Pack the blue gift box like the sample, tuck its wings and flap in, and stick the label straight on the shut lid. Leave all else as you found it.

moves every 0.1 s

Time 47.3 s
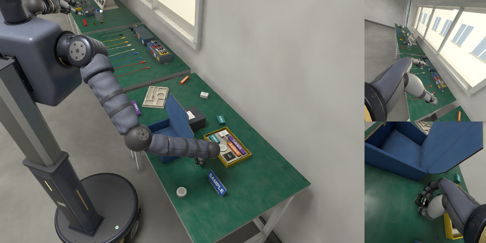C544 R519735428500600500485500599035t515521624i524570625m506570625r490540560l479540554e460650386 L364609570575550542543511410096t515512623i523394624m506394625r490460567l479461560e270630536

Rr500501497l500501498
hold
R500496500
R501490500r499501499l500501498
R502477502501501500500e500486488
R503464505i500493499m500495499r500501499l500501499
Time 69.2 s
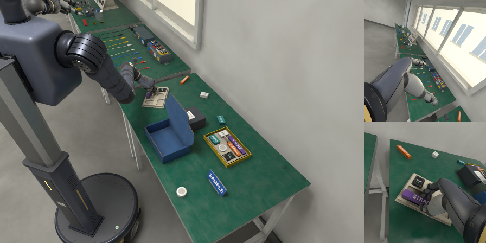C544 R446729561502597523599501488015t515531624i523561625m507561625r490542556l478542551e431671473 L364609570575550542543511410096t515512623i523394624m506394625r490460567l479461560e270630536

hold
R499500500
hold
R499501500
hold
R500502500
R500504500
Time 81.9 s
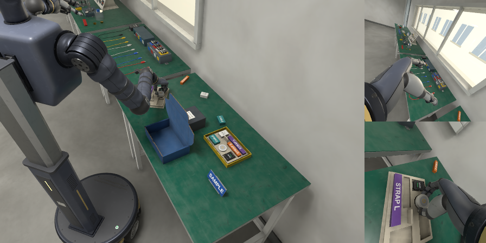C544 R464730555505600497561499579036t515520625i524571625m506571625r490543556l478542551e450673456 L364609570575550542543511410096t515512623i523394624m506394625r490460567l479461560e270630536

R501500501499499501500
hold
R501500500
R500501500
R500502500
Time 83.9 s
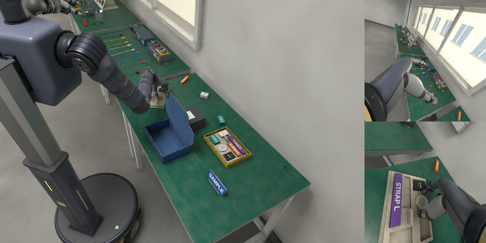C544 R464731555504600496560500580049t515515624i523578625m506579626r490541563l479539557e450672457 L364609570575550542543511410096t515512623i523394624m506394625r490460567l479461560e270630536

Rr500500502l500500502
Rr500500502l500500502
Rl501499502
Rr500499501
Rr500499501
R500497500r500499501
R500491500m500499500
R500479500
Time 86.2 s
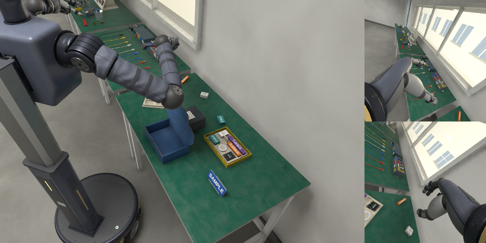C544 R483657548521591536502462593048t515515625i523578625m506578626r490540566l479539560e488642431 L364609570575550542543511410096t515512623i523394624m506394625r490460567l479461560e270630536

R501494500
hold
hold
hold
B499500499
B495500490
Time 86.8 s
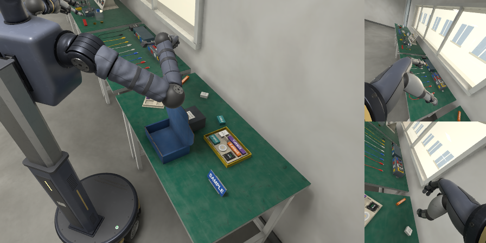C544 R483656548521591536503462593048t515515625i523578625m506578626r490540566l479539560e489641432 L364609570575550542543511410096t515512623i523394624m506394625r490460567l479461560e270630536

B487500473
R501499497 L501499498 B479501454
B473501442
R501498494 B471502438
R500499497 L500499497 B472501443
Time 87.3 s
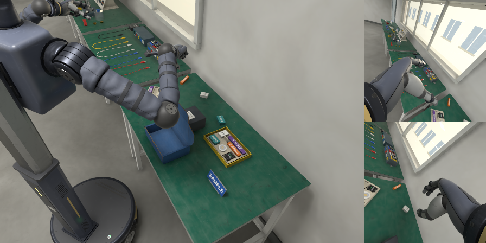C544 R496656515526591532518462591048t515515625i523578625m506578626r490540566l479539560e482641400 L382609557581550529528511404096t515512623i523394624m506394625r490460567l479461560e284630539

B477501454
B486500472
R499501505 B496500487
R500502506 L499502505 B504500492
B511500484
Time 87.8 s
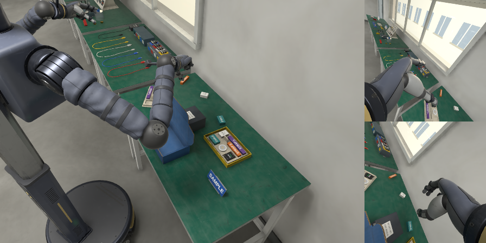C544 R500655495530591530526462589048t515515625i523578625m506578626r490540566l479539560e475641382 L391609548584550521518511402096t515512623i523394624m506394625r490460567l479461560e292630540

R502501501 L502501501 B517500470
B523499458
B528499448
R502501499 L503500500 B533498441
B537498434
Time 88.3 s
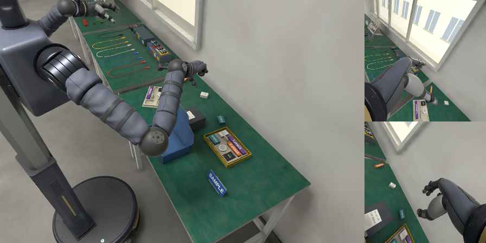C544 R519656480534591524541462583048t515515625i523578625m506578626r490540566l479539560e475641372 L419609550586550507502511401096t515512623i523394624m506394625r490460567l479461560e321630558

R501501500 L502501501 B541498427
B543497424
B544497420
R501500498 B544497420
B543497423
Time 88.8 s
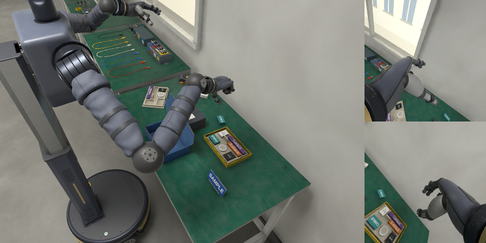C544 R542656451539591515561462570048t515515625i523578625m506578626r490540566l479539560e472641356 L464609545585550485476511403096t515512623i523394624m506394625r490460567l479461560e376630579

L499499499 B541497426
B538497431
R499499500 B535498438
B530498447
B525499456
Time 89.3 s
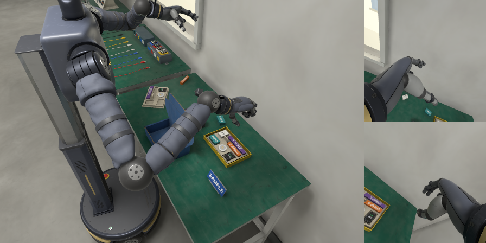C544 R558656414542591504578462551048t515515625i523578625m506578626r490540566l479539560e465641344 L509609525577551462451511414096t515512623i523394624m506394625r490460567l479461560e427630583

R498499501 B519499466
L497499501 B513499478
R498499502 B506499488
L496499502
hold
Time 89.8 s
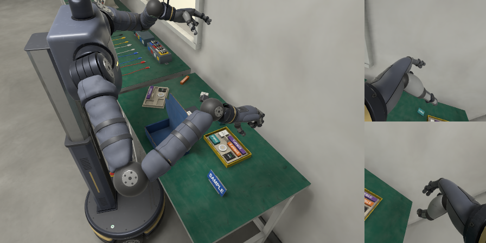C544 R560656404542591501581462545048t515515625i523578625m506578626r490540566l479539560e463641341 L519609518574551456444511418096t515512623i523394624m506394625r490460567l479461560e442630582

hold
hold
hold
L501497500t500495501i500509501m500506500 B500500500
L499493503501501501500t500488501i500515501m500512500
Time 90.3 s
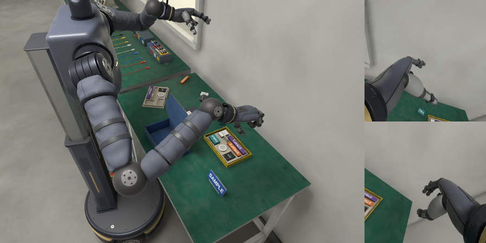C544 R560656404542591500581462545048t515515625i523578625m506578626r490540566l479539560e462641341 L519609518574551456444511418096t515512623i523395624m506394625r490460567l479461560e442630582

L497488513503506504500t500489501i501514500m500512500
L495485526506512508500t500487500i501511500m500512500
L492485538510519512500t500488500i500512500m500512500
L490488545513524514500t500488500i500513500m500512500
L490490547514525514500t500488500i500512500m500512500
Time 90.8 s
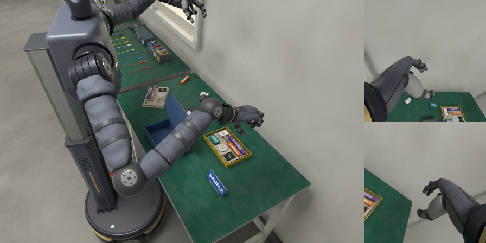C544 R560656404542591501581462545048t515515625i523578625m506578626r490540566l479539560e462641341 L515603533552568449424510436059t515491624i524420625m506416625r490460567l479461560e425617592

L491492545516525512500t500489500i500505500m500512500
L491495543518527511500t500491500i500504500m500505500
L491497541520527508500t500497500m500505500
L491499535523522498500t500497500i500502500
L490501529525517488500t500493499i499504500m500505499r500500499l500500499
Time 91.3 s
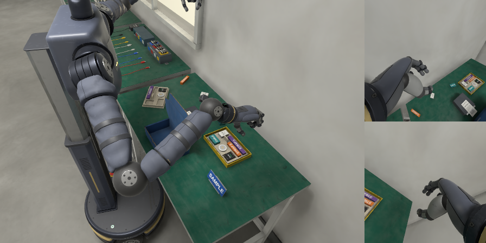C544 R560656404542591500581462545048t515515625i523578625m506578626r490540566l479539560e462641341 L509601556520590461403512480038t515480624i524427625m506427625r490460567l479461560e415609595

L488504528527516486500t500498500i500501500m501501500
L488509529528517489500
L490523533525518500500
L492539537521518510500i500499500m500499500
L495553535515517513500t500501500
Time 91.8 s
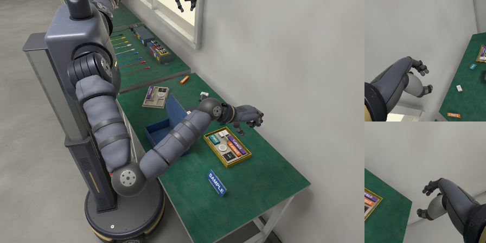C544 R559656404542591501581462545048t515515625i523578625m506578626r490540566l479539560e462641341 L503611574520598497404520520035t515478624i524428625m507428625r490460566l478461559e401603596

L496561530510516512500
L494563525507513509500
L493564520505511506500
L494565516505509504500
L496567513504507502500
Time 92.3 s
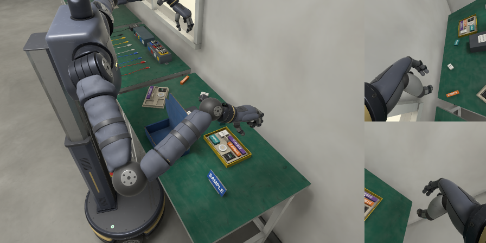C544 R560656404542591500581462545048t515515625i523578625m506578626r490540566l479539560e462641341 L500641587506600506409503542036t515479624i524428625m507428625r490460566l478461559e398605596

L498568510503505500500
L498568508502504499500
L498568506502503499500
L498568505502502500500e509524497
L499568503e510529495
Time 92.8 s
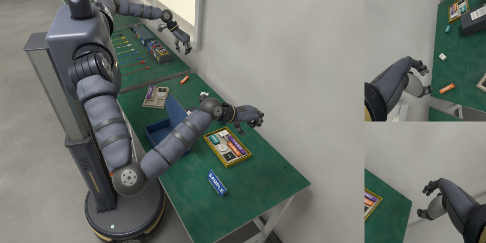C544 R560656404542591500581462545048t515515625i523578625m506578626r490540566l479539560e462641341 L498678592506599510413500550036t515479624i524428625m507428625r490460566l478461559e400614595

L500567502
L499569500
L500566500
L500558500
L500546500
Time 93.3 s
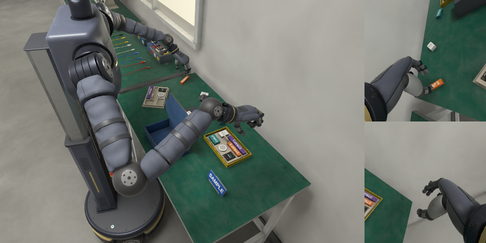C544 R560656404542591500581462545048t515515625i523578625m506578626r490540566l479539560e462642341 L498717592505599510413500550036t515479624i524428625m507428625r490460566l478461559e406635588

L499529500
L500514500
L500504500
hold
L500500500
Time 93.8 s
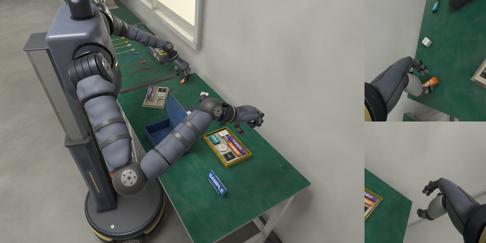C544 R560656404542591500581462545048t515515625i523578625m506578626r490540566l479539560e462642341 L498726592506599511413500550036t515479624i524428625m507428625r490460566l478461559e408640585

hold
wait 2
L500503500500501499500
L499507500
L499513500
L500516501
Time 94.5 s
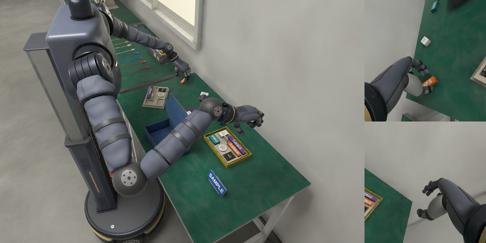C544 R560656404542591500581462545048t515515625i523578625m506578626r490540566l479539560e462642341 L498728592507599510414500551036t515479624i524428625m507428625r490460566l478461559e409642584

L500515500
L500510500
L500505500
hold
hold
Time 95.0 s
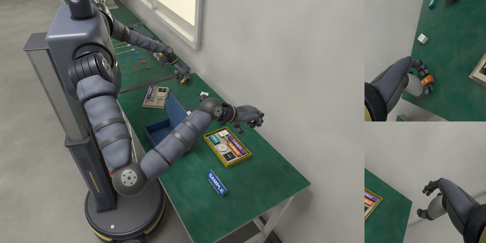C544 R560656404542591500581462545048t515515625i523578625m506578626r490540566l479539560e462642341 L498733592507599510414500551036t515479624i524428625m507428625r490460566l478461559e411646582

Lt500496500i500504500m500504500
Lt500495500i500505500m500505500
Lt500495500i500505500m500505500
Lt500496500i500505500m500505500
Lt500496500i500505500m500505500
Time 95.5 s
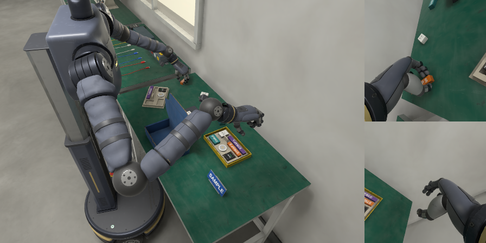C544 R560656404542591500581462545048t515515625i523578625m506578626r490540566l479539560e462642341 L498733592507599510414500551023t515473624i524434625m507434625r490460566l478461559e411646582

Lt500496500i500505500m500505500
Lt500496500i500505500m500505500
Lt500496500i500505500m500505500
Lt500498499i500501499m500501499
Lt500493498i499502499m500502498r500500499l501500499
Lt501489496i499504498m499504497r500500497l501500497
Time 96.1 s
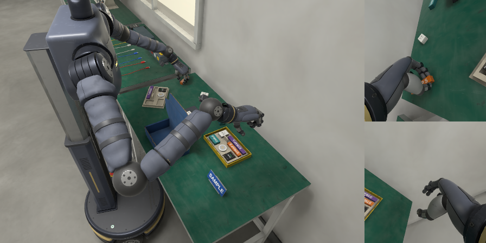C544 R560656404542591500581462545048t515515625i523578625m506578626r490540566l479539560e462642341 L498733592507599510414500551017t515471625i524439625m507438625r490460566l478461559e411646582

Lt501488497
Li499506498m499505498r500500497
Lr500500497l501500498
Lt501490497l501499498
Lr500500497l500500498
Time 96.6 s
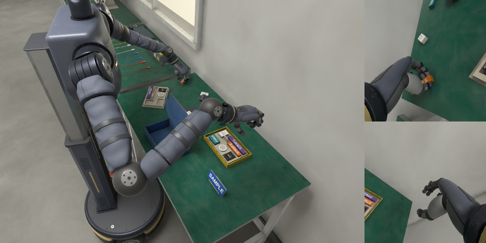C544 R560656404542591500581462545048t515515625i523578625m506578626r490540566l479539560e462642341 L498733592506599510414500551015t515469624i523438625m506438625r490460561l479460555e411646582

Lr500500497l500500498
hold
Lr500499498l500499498
hold
L500497500
L500491500t500490497r499499499l500499499
L499479500e494483511
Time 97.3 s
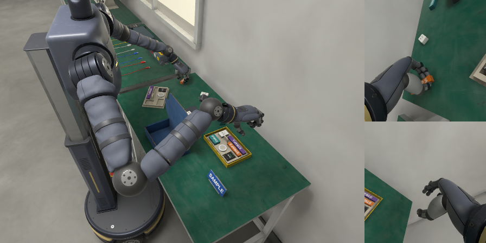C544 R560656404542591500581462545048t515515625i523578625m506578626r490540566l479539560e462642341 L498732592507599510414500551015t515469624i523438625m506438625r490459557l479459552e410645583

L496469498501500499500
L483466489503496496500r500499499
L471470479505493494500
L471480478504494493500
L480490483503496493500
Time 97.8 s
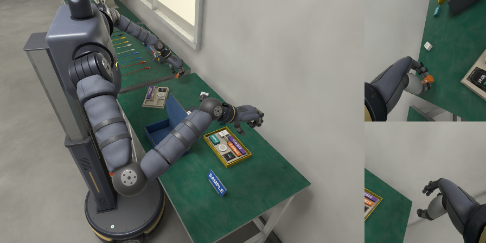C544 R560656404542591500581462545048t515515625i523578625m506578626r490540566l479539560e462641341 L490717587512598517411503545015t515469624i523439625m506438625r490458556l478459551e397625592

L485497485503497494500e483493500
L487498486502497494500
L485499485502496494500
L481499485502496495500
L477500485502495495500
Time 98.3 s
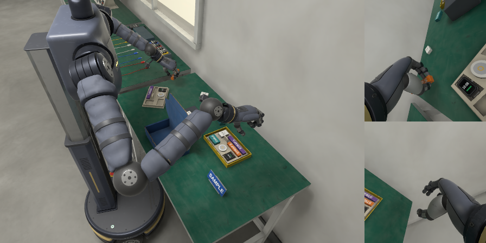C544 R560656404542591500581462545048t515515625i523578625m506578626r490540566l479539560e462641341 L481715578522595523409512539015t515469624i523439625m506438625r490458556l478459551e383628588

L473499482500493497500
L462500474493490504500
L454502467486488510500
L451507464481487515500
L458514469481489516500
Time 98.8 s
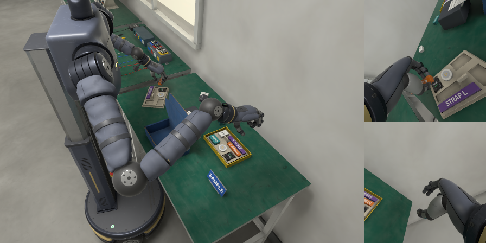C544 R560656404542591501581462545048t515515625i523578625m506578626r490540566l479539560e462641341 L460716563509599509402507520015t515469624i523439625m506438625r490458556l478459551e364631577

L475522481488494510500
L489526492496498504500
L497519497
L499510499
hold
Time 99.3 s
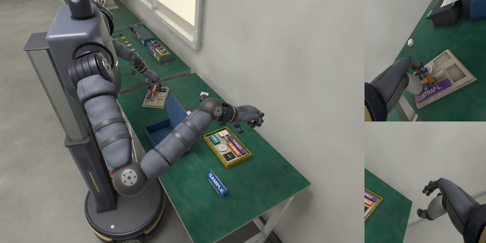C544 R560656404542591500581462545048t515515625i523578625m506578626r490540566l479539560e462641341 L453726557500600499401500514015t515469624i523439625m506438625r490458556l478459551e364634575

hold
L500500500
hold
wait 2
L500500500500499500500
L501500499500498500500
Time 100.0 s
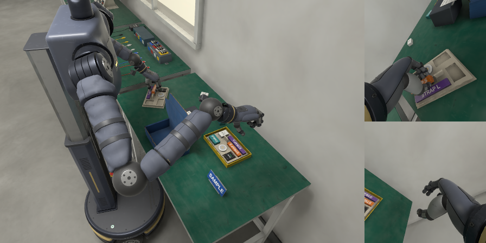C544 R560656404542591500581462545048t515515625i523578625m506578626r490540566l479539560e462641341 L453726557500600499401500514015t515469624i523439625m506438625r490458556l478459551e364634575

L501499499500498500500
L501499499
L500501499501499500500
L500503499
L500504500
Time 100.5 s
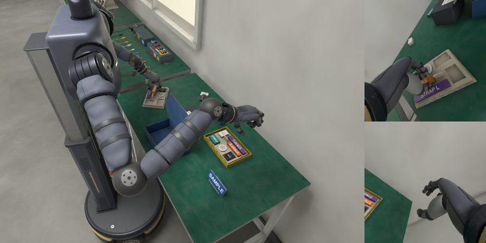C544 R560656404542591500581462545048t515515625i523578625m506578626r490540566l479539560e462641341 L453727557500600500401500511015t515469624i523439625m506438625r490458556l478459551e362637573

L500505500
L500505500
L500504500
hold
L499500500t501492498i500505499m500504499r500499500
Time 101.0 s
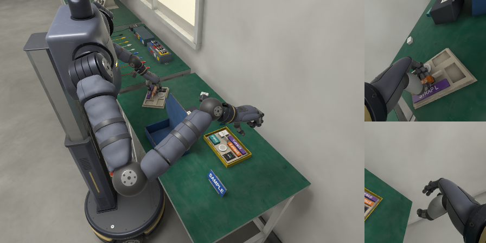C544 R560656404542591500581462545048t515515625i523578625m506578626r490540566l479539560e462641341 L453729557500600500401500511015t515469624i523439625m506438625r490458556l478459551e363638572

L499500500t500497500i500502500m500501500
Lt500501500i500499500m500499500r500501500
Lt500502500i500498500m500498500r500501500
Lt500502500i500497500m500497500
hold
